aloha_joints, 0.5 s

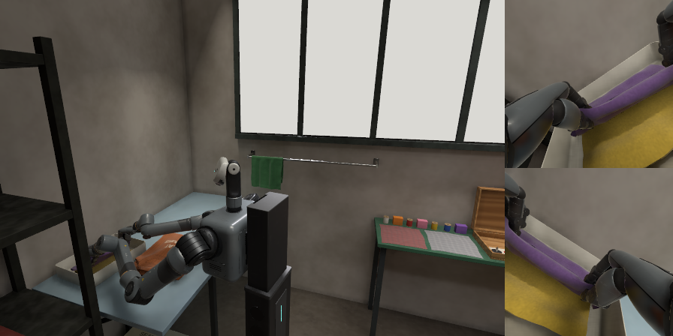R joints 61 12 -53 50 21 -39 54, 797 34 864, 27 19 -95, 95 14 29, 4, tips 15 33 124, 24 52 125, 6 55 125, -13 47 120. L joints 38 26 -26 75 7 -54 44, 772 219 867, 30 -2 -95, -94 -15 -30, 9, tips 12 -43 124, 24 -57 127, 6 -78 124, -14 -59 121. Torso joints 599. Base. Camera -556 883 1680, 49 -83 -26, -86 -50 -1
[0.665, 0.447, -0.446, 1.312, 0.123, -0.946, 0.775, 0.09, 0.012, -0.043, 0.124, 0.024, -0.057, 0.127, 0.006, -0.078, 0.124, -0.014, -0.059, 0.121, 1.070, 0.213, -0.923, 0.881, 0.368, -0.685, 0.936, 0.04, 0.015, 0.033, 0.124, 0.024, 0.052, 0.125, 0.006, 0.055, 0.125, -0.013, 0.047, 0.120, 0.599, 0.000, 0.000, 0.000]

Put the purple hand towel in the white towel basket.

[0.644, 0.447, -0.446, 1.329, 0.098, -0.932, 0.789, 0.00, 0.019, -0.068, 0.115, 0.023, -0.036, 0.119, 0.006, -0.078, 0.124, -0.014, -0.059, 0.120, 1.059, 0.219, -0.926, 0.898, 0.357, -0.686, 0.934, 0.00, 0.020, 0.060, 0.115, 0.023, 0.038, 0.119, 0.006, 0.046, 0.122, -0.013, 0.046, 0.120, 0.599, 0.000, 0.000, 0.000]
